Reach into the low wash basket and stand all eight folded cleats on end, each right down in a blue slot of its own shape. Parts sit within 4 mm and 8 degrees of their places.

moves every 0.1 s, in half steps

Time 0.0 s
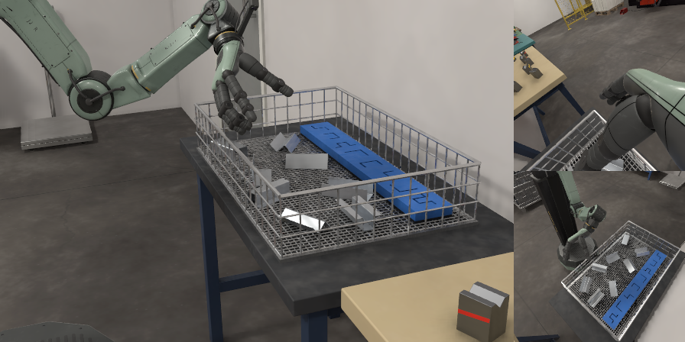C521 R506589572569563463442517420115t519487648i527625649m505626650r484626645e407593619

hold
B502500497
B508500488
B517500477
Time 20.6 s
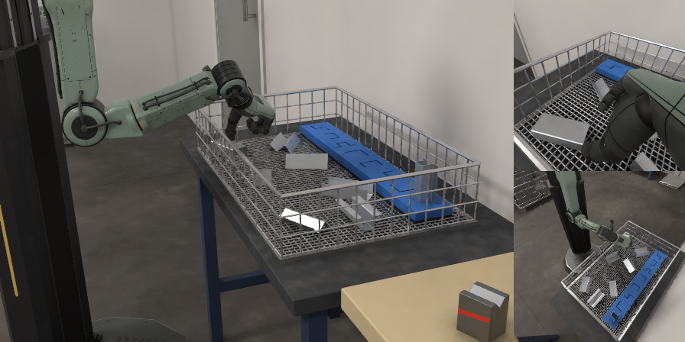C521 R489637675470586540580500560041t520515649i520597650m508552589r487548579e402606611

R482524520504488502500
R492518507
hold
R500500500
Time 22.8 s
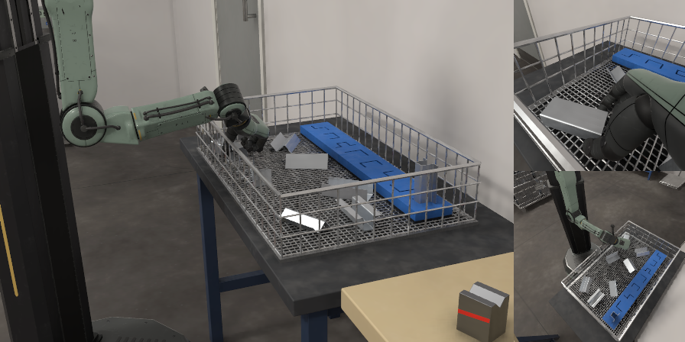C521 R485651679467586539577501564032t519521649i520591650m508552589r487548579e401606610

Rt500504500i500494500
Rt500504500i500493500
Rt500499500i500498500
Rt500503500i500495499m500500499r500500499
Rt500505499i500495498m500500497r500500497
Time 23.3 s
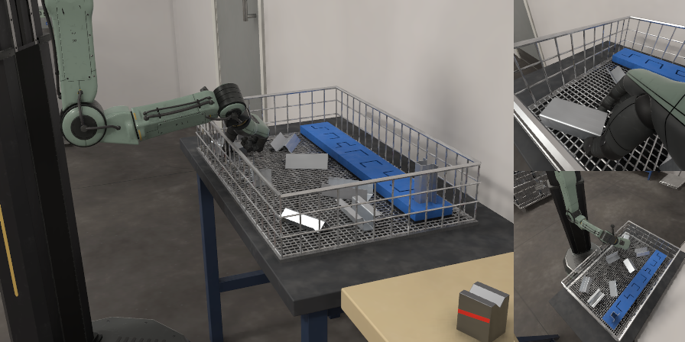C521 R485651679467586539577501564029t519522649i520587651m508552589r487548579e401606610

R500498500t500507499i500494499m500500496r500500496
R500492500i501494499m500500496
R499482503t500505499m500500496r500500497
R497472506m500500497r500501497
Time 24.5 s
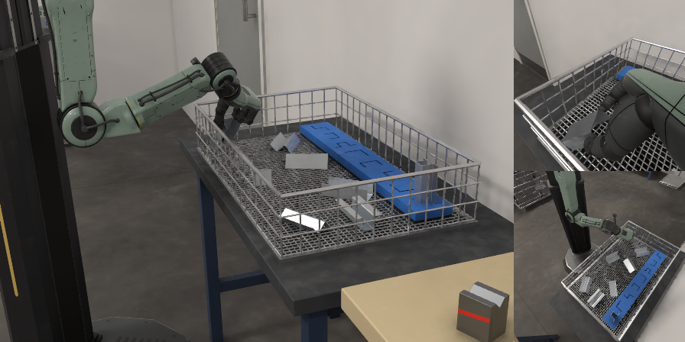C521 R480632686467585540578500563028t519523649i520586650m508553582r487549573e400606609

R493466508
R496474505
R498484501
R500492500
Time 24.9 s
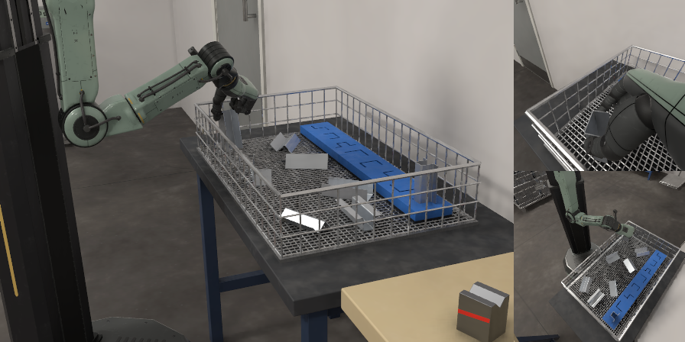C521 R479626687467585541578500563028t519523648i520586650m508552582r487549573e401606610

hold
hold
hold
R509492495t502511498i501490498
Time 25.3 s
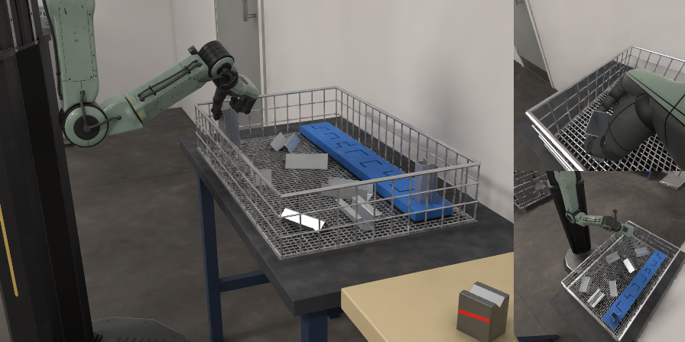C521 R479626687467585541578500563028t519523648i520586650m508553582r487549573e401606610

R522482490501502502500t502519497i502482497m500500499r500501499
R542476480501504502500t502524495i503478494m500501497r500501497
R561476469501506502500t502523495m500500496
R576476460504510502500i503477494r500501497
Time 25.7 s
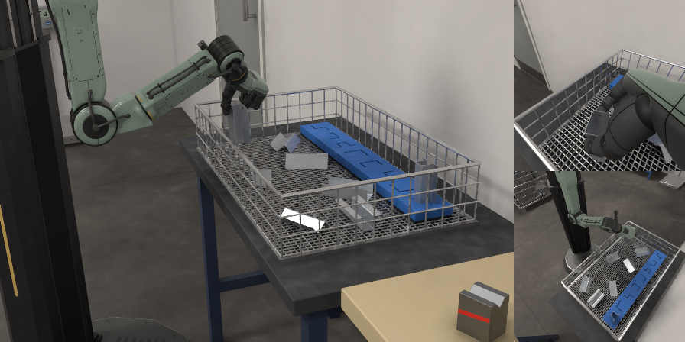C521 R488621683467584543580500560026t519524648i520585650m508553579r487550570e408606612

R589476455504512502500t502523495m500501497r500501498
R596478451502512503500r500501498
R598480450504510502500
R596484451504510502500
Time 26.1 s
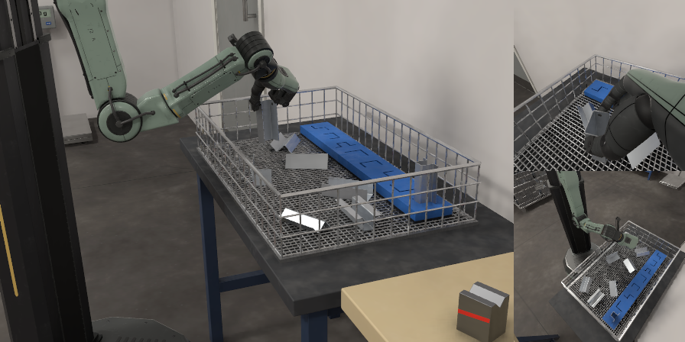C521 R508616672469582549585500553027t519524648i520585650m508554576r487552568e424605614

R598486450504512502500
R598488450503514501500
R598490450503514501500
R599494452503512501500
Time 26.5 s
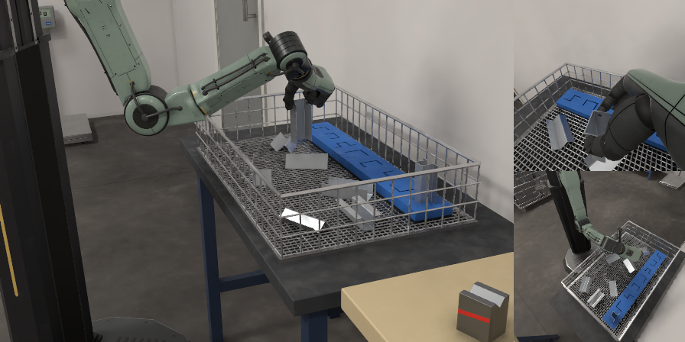C521 R531614661472579554589500545027t519524648i520585650m508554576r487552568e441601612

R599496452503512501500
R598500450503514501500
R598502450503514501500
R595506452503512501500
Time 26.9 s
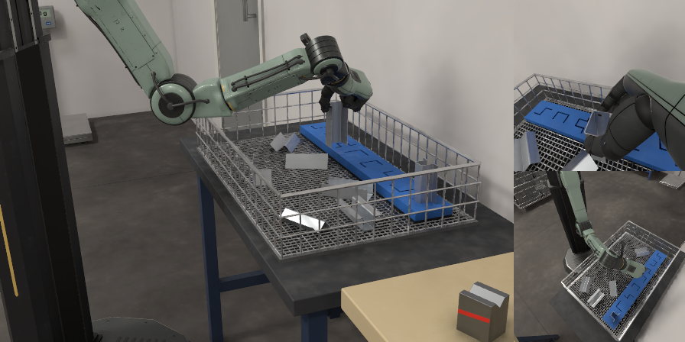C521 R553614649476577559593501537027t519524648i520585650m508554576r487552568e457593608

R588510456503512501500
R571520463502512499500
R554528473502508499500
R531530486
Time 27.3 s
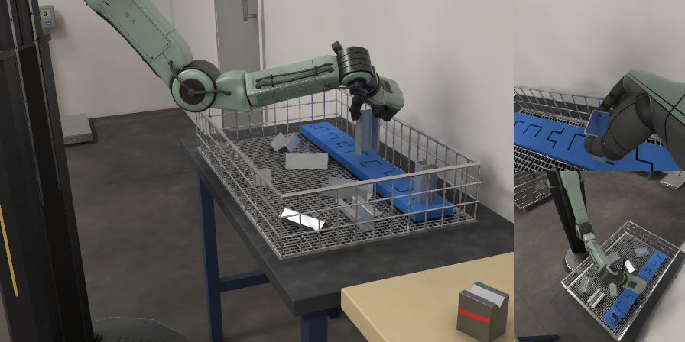C521 R569618641479575563595501531027t519524648i520585650m508554576r487552568e469585604

R510528497499504498500
R500520500
hold
hold
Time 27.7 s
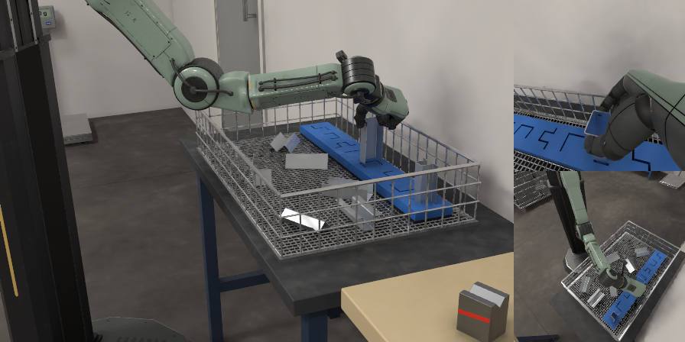C521 R571622640480575563596501530027t519524648i520585650m508554576r487552568e469585604

R499500503
hold
hold
R497500499499500498500
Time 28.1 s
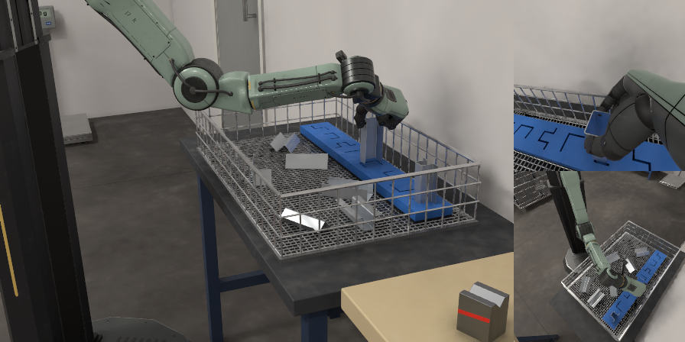C521 R571622641480575563596501529027t519524648i520585650m508554576r487552568e469585604

R497502499495500496500
R497504499494500497500
R500508500
R500510500
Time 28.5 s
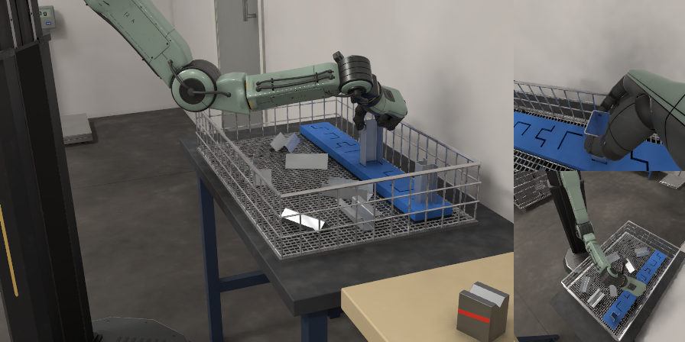C521 R570623640482577560596500529027t519524648i520585650m508554576r487552568e468586604

R500508500
R499508498
R499510498
R500510500
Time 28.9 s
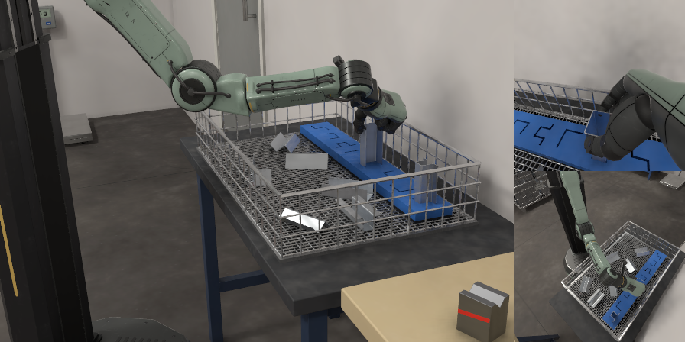C521 R570626640482577561596500529027t519524648i520585650m508554576r487552568e468586604

R500508500
R500508500
R500510500
R500510500
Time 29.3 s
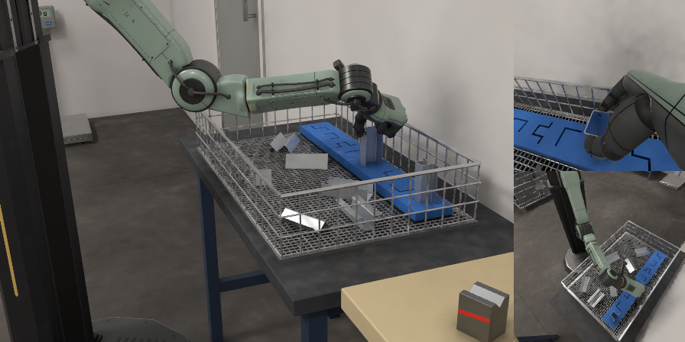C521 R570628640482577561596500529027t519524648i520585650m508554576r487552568e468586604

R500508500
R500506500
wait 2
Rt501512498i501489498
R500500500t499500500i500499500
Rt500499500i500501500
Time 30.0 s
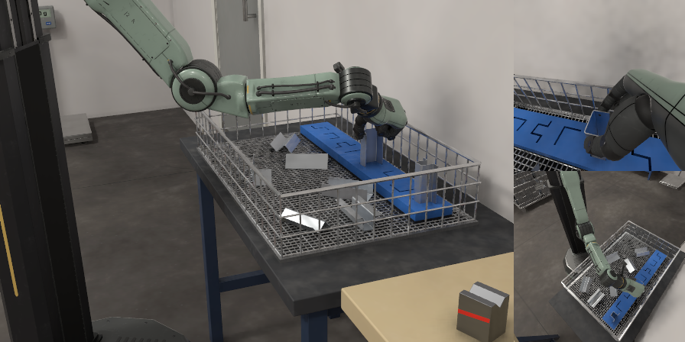C521 R571629640482577561596500529029t519523649i519587650m508554576r487552568e468586604

R500498500
Rt500499500i500500499
R500496500i500501500
R500492500t500495500i500505500m500500501r500500501
R500486500t500492500i500510500m500499506r500498505
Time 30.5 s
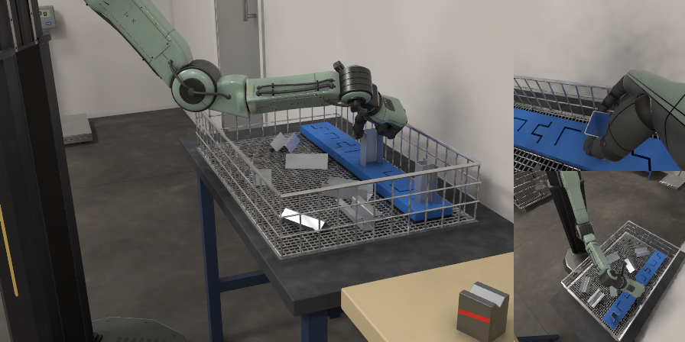C521 R571628640482577561596500529032t519521649i519589650m508554576r487552568e468586604

R500478500m500498509r500497508
R500472500t500497500i500505500m500498509r500497508
R498470501i500501500m499500507r500499506
R500472500r500500504
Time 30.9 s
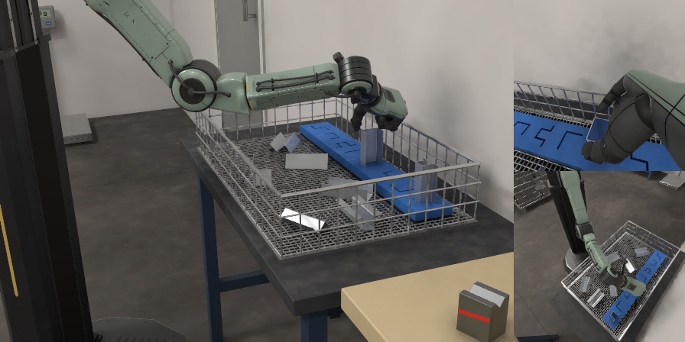C521 R571622640482578561596500529042t519514649i519598650m508552587r487548577e468586604

R500484500
Rm500500501
hold
hold
R497488495497496495500
